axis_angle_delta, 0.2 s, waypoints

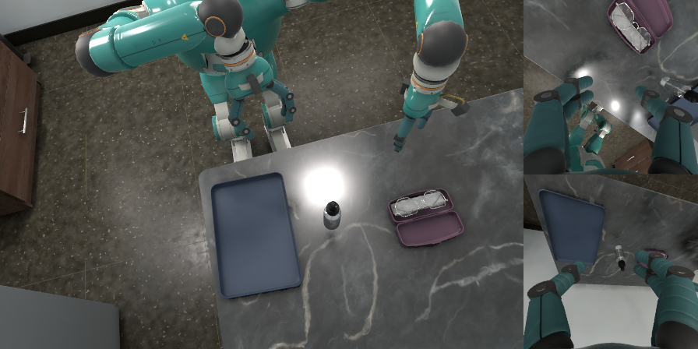R 564 58 264, 31 14 -94, -26 96 5, 69, tips 0 -45 146, 12 41 147, -12 41 147. L 621 351 174, 10 -4 -99, 64 -76 9, 60, tips 0 44 146, 12 -33 147, -12 -33 147. Camera 980 51 893, -43 -4 -90, 21 97 -15

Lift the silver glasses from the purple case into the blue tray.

right position: 2.8 2.8 -1.4; rotation: 0.27 -0.75 0.60 5.8; gripper: 6.1; thumb: 0.0 0.2 0.0; index: 0.0 -0.1 0.0; middle: 0.0 -0.1 0.0
left position: 2.3 0.5 -1.2; rotation: -0.06 -0.10 0.99 8.6; gripper: 4.5; thumb: 0.0 -0.9 0.0; index: 0.0 0.7 0.0; middle: 0.0 0.7 0.0
